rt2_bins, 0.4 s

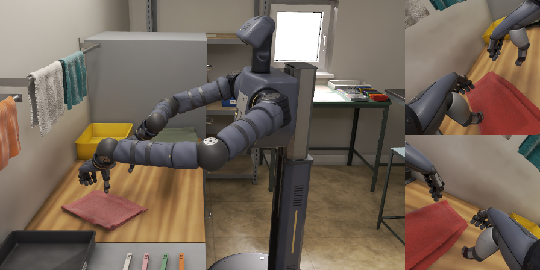R 590 46 122, 18 8 -98, 92 -37 14, 59, tips 15 10 124, 21 84 125, 4 84 125, -13 85 122, -27 87 109. L 657 187 123, -2 -19 -98, -61 78 -14, 60, tips 15 -9 124, 21 -84 125, 4 -84 125, -13 -84 121, -27 -87 110. Base. Camera 527 1442 731, -16 -93 -33, -99 17 1

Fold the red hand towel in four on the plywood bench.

0 126 148 128 128 129 137 97 128 128 128 128 128 128 128 128 128 128 128 128 128 128 128 121 150 128 128 129 136 96 128 128 128 128 128 128 128 128 128 128 128 128 128 128 128 128 128 122
